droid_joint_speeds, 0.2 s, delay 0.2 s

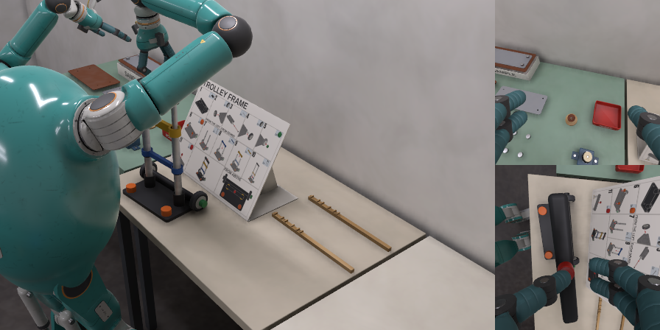R joints 114 52 -66 113 110 -97 100, 356 -59 1150, 13 -1 -99, 97 -19 13, 18, tips 0 -15 142, 12 20 146, -12 20 146. L joints 49 55 -1 120 50 -97 122, 538 299 1142, 77 -9 -63, -11 -99 0, 105, tips 0 62 146, 12 -60 146, -12 -60 146. Torso joints 484. Base. Camera -798 -1170 1823, 70 50 -52, 58 -82 -1

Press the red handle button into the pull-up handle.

[-0.02, 0.01, 0.00, 0.09, -0.01, 0.03, 0.07, 0.74, 0.000, -0.008, 0.002, 0.000, 0.000, 0.000, 0.000, 0.000, 0.000, 0.01, 0.00, -0.01, -0.01, 0.00, 0.00, 0.00, 0.17, 0.000, 0.000, 0.000, 0.000, 0.000, 0.000, 0.000, 0.000, 0.000, -0.001, 0.000, 0.000, 0.00]
